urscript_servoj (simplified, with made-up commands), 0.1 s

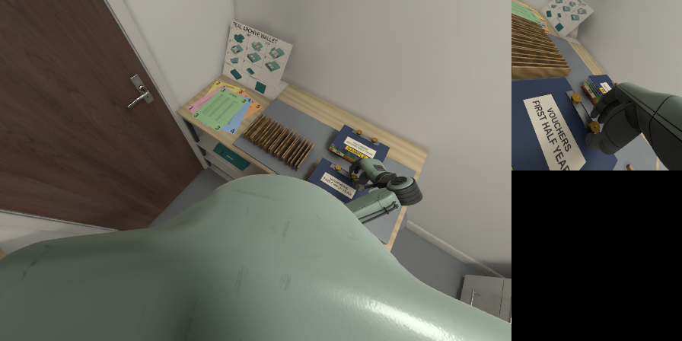R joints 57 16 101 35 -92 -50, 478 -366 904, 8 1 -100, 100 4 8, 32, tips 20 31 149, 31 82 150, 8 82 150, -13 48 79. Torso joints 669. Base. Camera 90 11 1627, 42 8 -90, 18 -98 0
servoj([0.9878, 0.2795, 1.7598, 0.6060, -1.6108, -0.8705])
rq_move(184)
set_thumb([0.020, 0.031, 0.149])
set_index([0.031, 0.082, 0.150])
set_middle([0.008, 0.082, 0.150])
set_ring([-0.013, 0.048, 0.079])
set_torso([0.669])
set_base([0.000, 0.000, 0.0000])

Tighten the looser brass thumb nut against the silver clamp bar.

servoj([1.0022, 0.3312, 1.6817, 0.6740, -1.6868, -1.0161])
rq_move(183)
set_thumb([0.020, 0.030, 0.148])
set_index([0.031, 0.081, 0.149])
set_middle([0.009, 0.082, 0.150])
set_ring([-0.013, 0.049, 0.079])
set_base([0.000, 0.000, -0.0001])
